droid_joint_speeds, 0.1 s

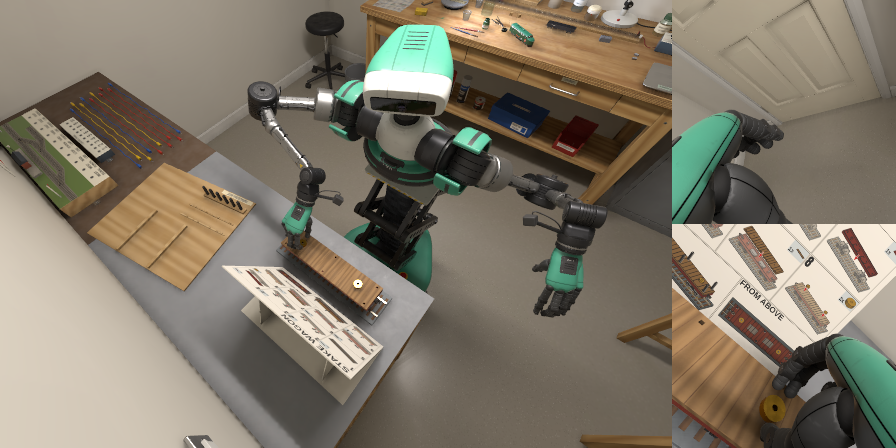R joints 121 48 -110 128 57 -68 82, 479 -85 945, 6 1 -100, 99 12 6, 32, tips 16 24 125, 24 70 125, 7 70 125, -10 41 64, -22 40 57. L joints 136 138 -85 131 78 -95 12, 240 539 1029, 0 0 -100, -90 -43 1, 96, tips 15 12 123, 21 -106 124, 4 -106 125, -13 -107 122, -28 -104 102. Torso joints 213. Base. Camera 777 366 1826, -39 -39 -84, -64 77 -5

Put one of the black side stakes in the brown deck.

[0.03, 0.01, 0.06, -0.02, 0.09, -0.03, -0.06, 0.67, 0.000, 0.000, 0.000, 0.000, 0.000, 0.000, 0.000, 0.000, 0.000, 0.000, 0.000, 0.000, -0.002, -0.001, 0.015, 0.00, 0.00, 0.00, 0.00, 0.00, 0.00, 0.00, 0.00, 0.000, 0.000, 0.000, 0.000, 0.000, 0.000, 0.000, 0.000, 0.000, 0.000, 0.000, 0.000, 0.000, 0.000, 0.000, 0.000, 0.000, 0.000, 0.00]
